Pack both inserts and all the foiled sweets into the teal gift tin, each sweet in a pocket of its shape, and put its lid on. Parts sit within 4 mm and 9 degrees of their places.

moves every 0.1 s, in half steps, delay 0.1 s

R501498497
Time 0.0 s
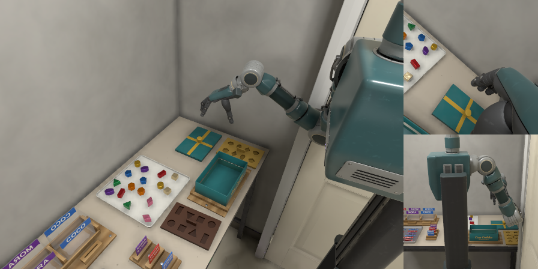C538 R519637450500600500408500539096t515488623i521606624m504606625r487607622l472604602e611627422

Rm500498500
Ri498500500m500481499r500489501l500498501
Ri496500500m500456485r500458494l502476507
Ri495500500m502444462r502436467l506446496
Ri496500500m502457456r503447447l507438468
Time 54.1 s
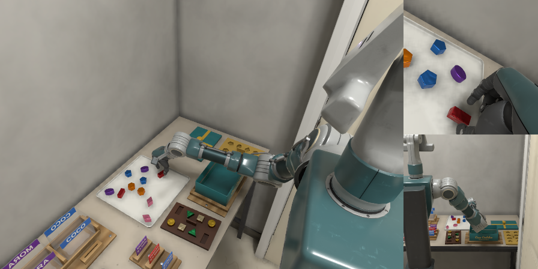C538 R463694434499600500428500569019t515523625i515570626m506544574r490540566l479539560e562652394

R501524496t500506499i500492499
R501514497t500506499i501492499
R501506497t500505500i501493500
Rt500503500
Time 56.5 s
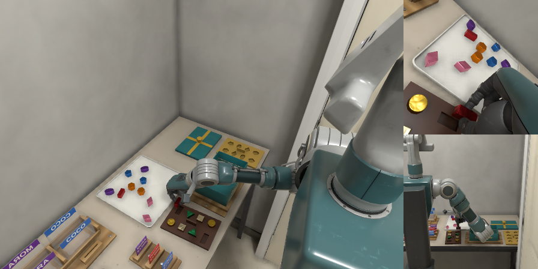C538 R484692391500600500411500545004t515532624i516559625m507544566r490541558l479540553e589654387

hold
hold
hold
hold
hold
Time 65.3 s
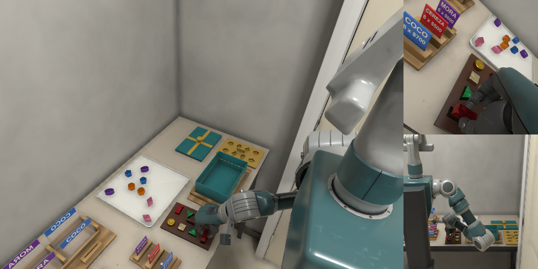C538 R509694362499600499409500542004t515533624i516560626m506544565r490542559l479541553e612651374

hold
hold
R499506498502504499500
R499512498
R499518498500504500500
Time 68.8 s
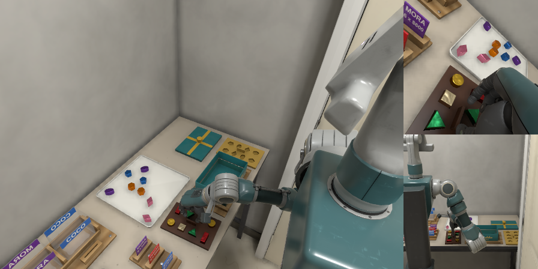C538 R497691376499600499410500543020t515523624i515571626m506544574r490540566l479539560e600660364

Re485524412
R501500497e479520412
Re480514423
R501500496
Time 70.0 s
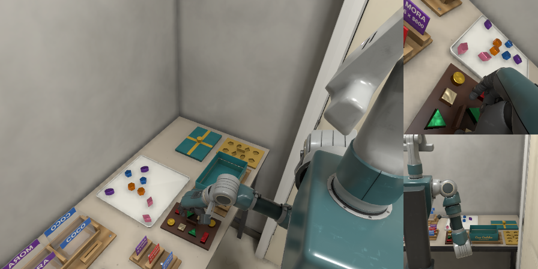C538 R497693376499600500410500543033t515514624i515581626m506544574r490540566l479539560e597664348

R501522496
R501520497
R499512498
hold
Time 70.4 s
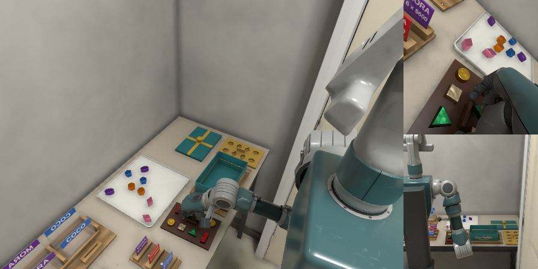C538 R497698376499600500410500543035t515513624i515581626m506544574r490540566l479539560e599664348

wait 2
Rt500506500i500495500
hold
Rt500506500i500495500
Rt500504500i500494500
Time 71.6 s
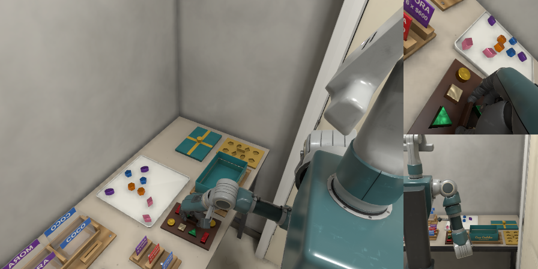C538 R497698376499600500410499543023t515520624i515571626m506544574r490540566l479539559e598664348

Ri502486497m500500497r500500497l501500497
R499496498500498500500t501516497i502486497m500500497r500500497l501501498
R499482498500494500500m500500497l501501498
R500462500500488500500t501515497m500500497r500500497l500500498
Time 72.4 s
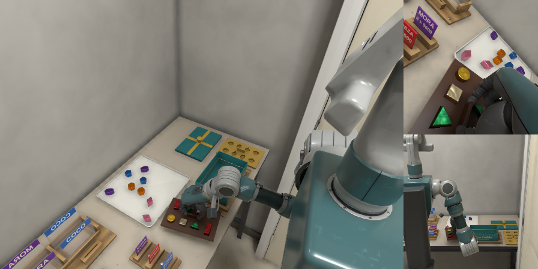C538 R498686377500600500403500525021t515521624i515571625m507544567r490540559l479540554e599661361

R540430565500442500500e533430618
R551456582499442498500m500501498r500501499l500501499e545422597
R559476594499444498500e546422578
R560484596500444500500e535430564
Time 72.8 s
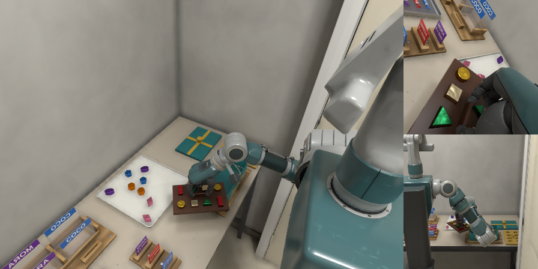C538 R507672392501600500402501479022t515521624i515571625m507544564r490541557l478541552e608645388

R560490596498444501500r499501499l500500499e521440554
R559490594498442501500e507448550
R556494589500442500500
R549500581500442500500
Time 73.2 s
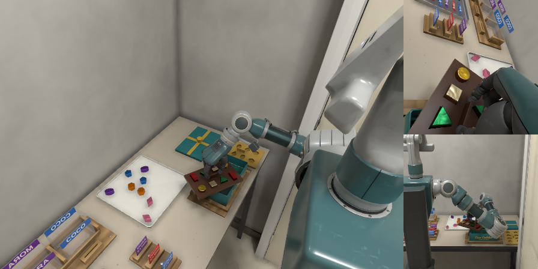C538 R518671409500600500415500447022t515521624i515571625m507545563r490542556l478542551e611636396

R539512563500442500500
R528522543500446500500
R515526522502460499500
R506522506502476499500
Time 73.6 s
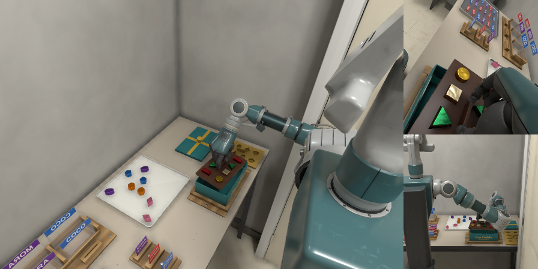C538 R526674424500600499445499416022t515521624i515571625m507545563r489542556l478542551e605628406

R503512497
R503504495499496498500
hold
hold
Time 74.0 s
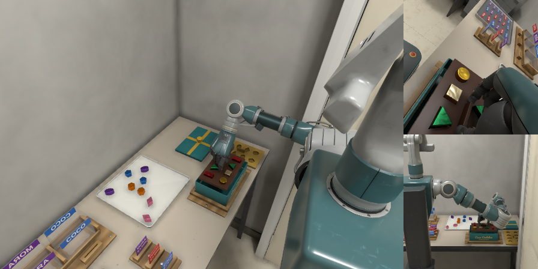C538 R527676424501600499452500412022t515521624i515571625m507545563r489542556l478541551e604628407

R499506496502502499500
R499514496
R500524494500502500500
R501532497
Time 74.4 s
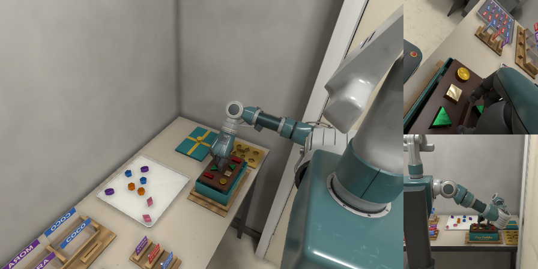C538 R527678424501600500451500413022t515521624i515571625m507545563r489542556l478542551e604629406

R501536497
R499534498
R501522496
R501512497
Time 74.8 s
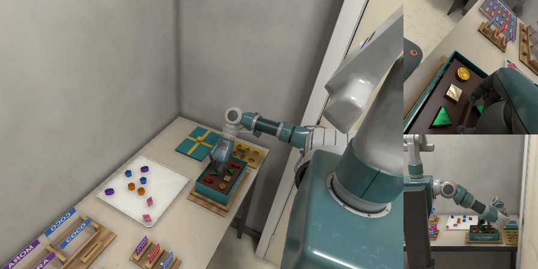C538 R526685424501600499451500413022t515521624i515571625m507545563r489542556l478541551e603631405

hold
hold
hold
Rt502515497r500501500
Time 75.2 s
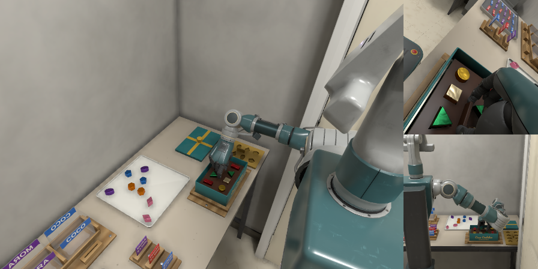C538 R527687424501600499451500413022t515521624i515571625m507545563r489542556l478541551e603632405

hold
R503496495
hold
hold
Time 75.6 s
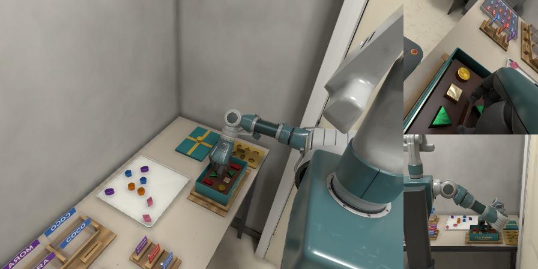C538 R527686424501600500451500413022t516521624i515571625m507545563r490543556l478541551e603632404

hold
hold
hold
R499500498502498499500
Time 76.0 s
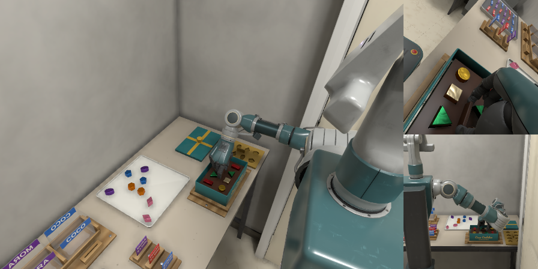C538 R527686424501600500451500413022t516521624i515571625m507545563r490543556l478541551e603632404

R499504498
R502506499
R501508497
R501508497
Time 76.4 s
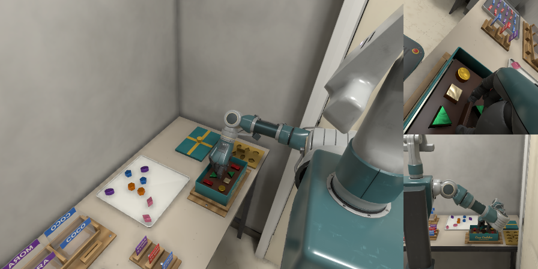C538 R527687424501600500451501413022t516521624i515571625m507545563r490543556l478541551e603632405

R501508496
R501508497
R501510497
R499510498
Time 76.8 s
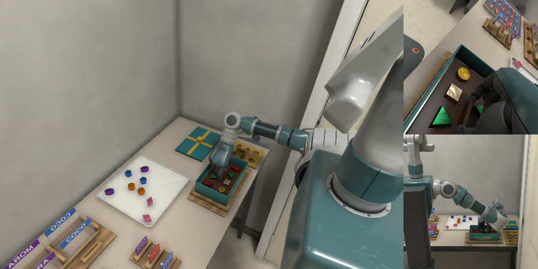C538 R527690424501600500451501413022t516521624i515571625m507545563r490543556l478541551e602633404

R501510497
R501508497
R501508497
R501508496
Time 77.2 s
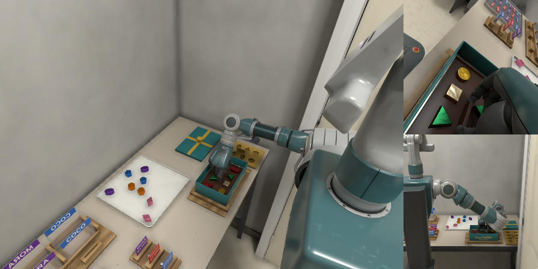C538 R527692424501600500451501413022t516521624i515571625m507545563r490543556l478541551e602634404

R501510496
R501510497
R501508497
R501506497
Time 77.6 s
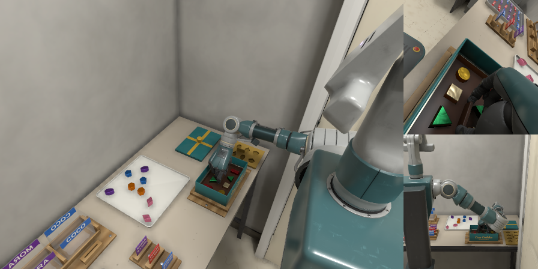C538 R527694424501600500451501413022t516521624i515571625m507545563r490543556l478541551e601635403

hold
hold
hold
R499498498t501508499i501493499
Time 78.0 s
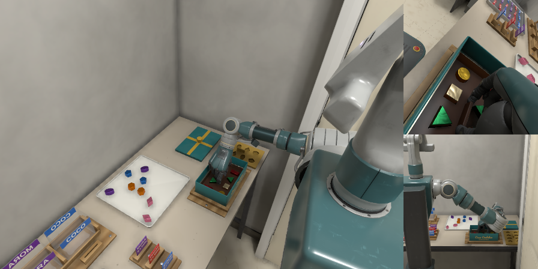C538 R527695424501600500451501413022t516521624i515571625m507545563r490543556l478541551e601635403

R501500497t499500500i500499500
Rt500499500i500501500
Rt500498500i500501500
Rt500498500i500502500
Rt500498500i500503500
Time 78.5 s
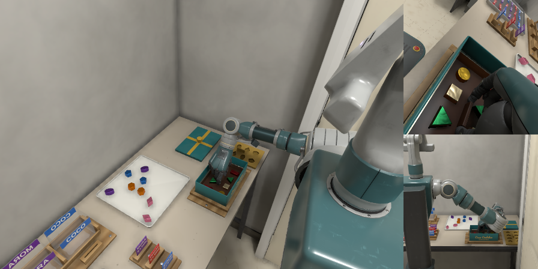C538 R527696424501600500451501413025t515518624i515573626m507545563r490543556l478541551e601635403

Rt500498500
R501494497t500499500i500503500m500499504r500498503l501499503
R499472498m500498507r500497504
R499446496m500499509r500498506l501498506
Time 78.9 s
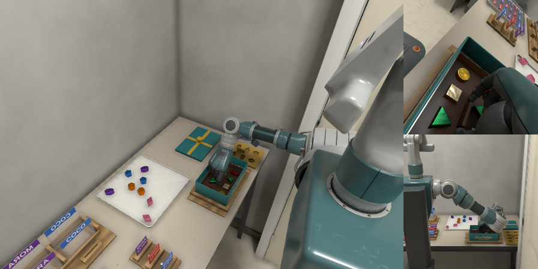C538 R527694424501600500451501413028t515517624i515576626m507544566r490541559l478541553e601634403

R488422489501504502500
R472418477501506504500m500501504
R446436461504510505500m500500502r500500502l500500502
R422466445504514507500r500500502l500500502
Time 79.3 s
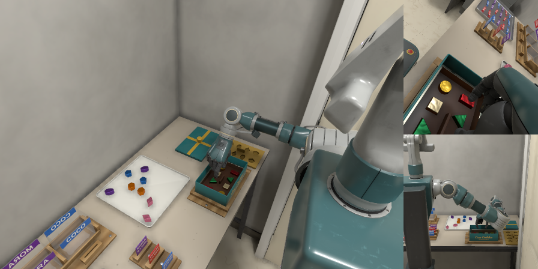C538 R521679420499600502448501415028t515517624i515576626m507544573r490541563l478539557e602631405

R410488436505516509500m500500501r500500502
R408496435505516509500r500500502l501500502
R408502435507516508500
R409504437507516510500
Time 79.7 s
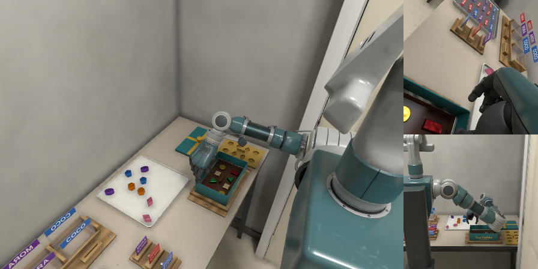C538 R505678410495600505440501420028t515517624i515577626m507544574r490540565l479539559e597636404

R409506437507516510500
R408506435507516510500
R408506435507516508500
R410508434507516508500e432544465
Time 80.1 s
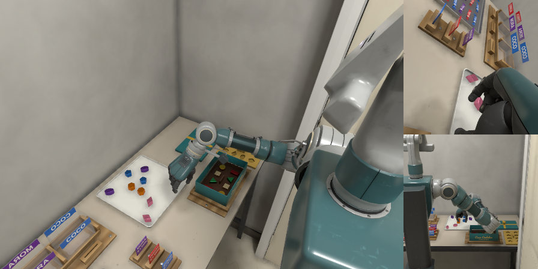C538 R483679396490599512430501429028t515517624i515577626m507544574r490540566l479539560e582646400

R410512436507516508500e430544457
R413520437507514508500e432542452
R421532443509514508500
R431542448509516508500
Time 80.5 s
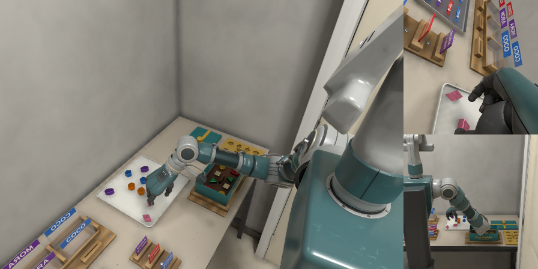C538 R465683384486597518423501437028t515517624i515577626m507544574r490540566l479539560e567654391

R452550463509516508500
R474550477509514508500
R491542490506510506500
R498528494504506505500
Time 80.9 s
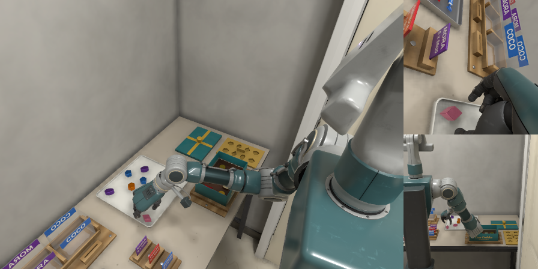C538 R457693379484596525417500445028t515517624i515577626m507544574r490540566l479539560e564659383

R501514497
hold
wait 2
R501500497t500505500i500494500
R501502497
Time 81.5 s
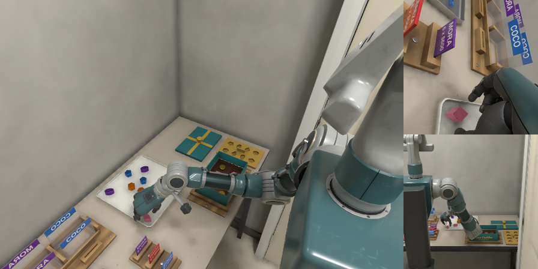C538 R457695379483595525416500446028t515517624i515577626m507544574r490540566l479539560e565659382

Rt500505500i500494500
R499504498502500499500t500505500i500495500
R499510498
R501516497t499500500
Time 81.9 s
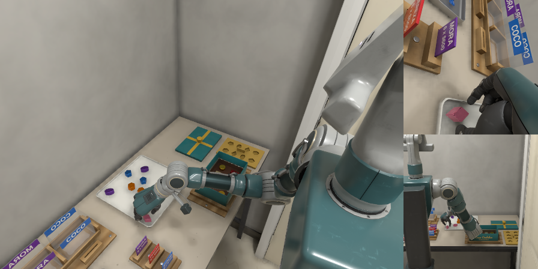C538 R457696379483595526416500446019t515523625i515569626m507544574r490540566l479539560e564660382

R501516497t500505499i501494499m500500499l500500499
R502512499t500502500i500499500m499500500l500499500
R501506497t500502500l500499500
R501502497m500500501l500500501
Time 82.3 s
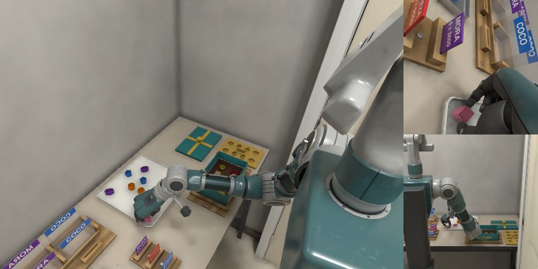C538 R457698379483595526416500446013t515526624i516565625m506544573r490540566l479539559e565660381

Rl500501500
hold
Rt500503500i500497500
Rt500505500i500494500
Rt500505500
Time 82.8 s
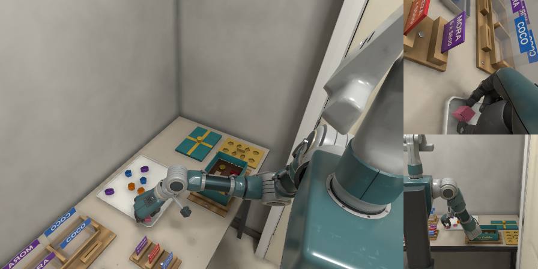C538 R457699379483595526416500446011t515528624i516564626m506543574r490540566l478539560e565660381

Rt500505500i501494500
Rt500502499i500497499
Rt500506498i501493497m500500498r500500498l501500498
Ri501493497m500500497r500500497
Rt500508498i501493498l501500497
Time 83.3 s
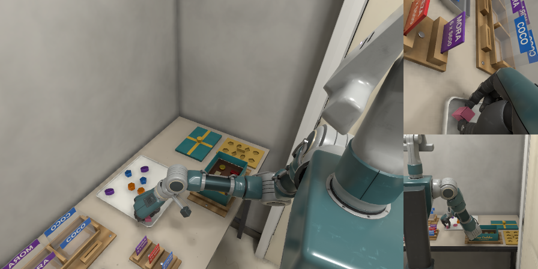C538 R457699379483595526416500446008t515529624i516561626m506544574r490540565l478539559e565660381

R501494497500502500500m500500497r500500497
R502470499500504500500m500500497r500500497l500500498
R504444505500510500500t501507498m500500497l500500498
R514422525500518500500m500500497r500501497l500500498
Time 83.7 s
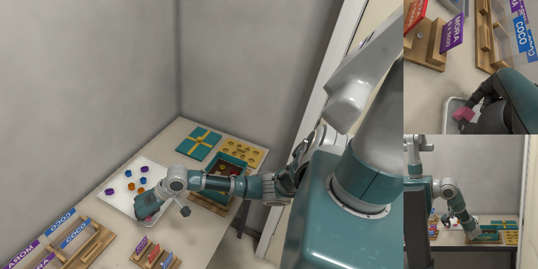C538 R457697379484595526415500447007t515530624i516561625m507544570r490540562l479539556e565660382

R528416543500526500500e514494512
R546430565500532500500t501507499i501493498m500500497l500501498
R557454581500532500500
R563476591500532500500
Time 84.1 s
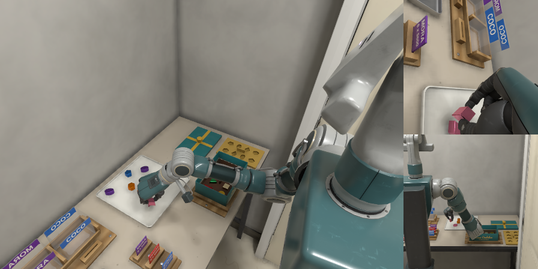C538 R462682388488595528408500461007t515530624i516561625m507544567r490541559l479540554e568658384

R565488593500532500500
R568494590502532499500e557490507
R571494586502532499500
R573494586502532499500
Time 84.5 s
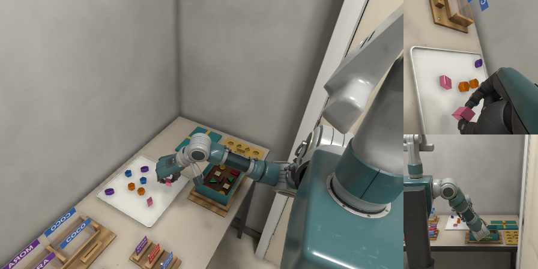C538 R478678409495595530401500486007t515530625i516561625m507544566r490541559l478540553e582655387

R575496585500532500500
R577496585500532500500
R578496582501532497500e544490494
R580494582501532497500
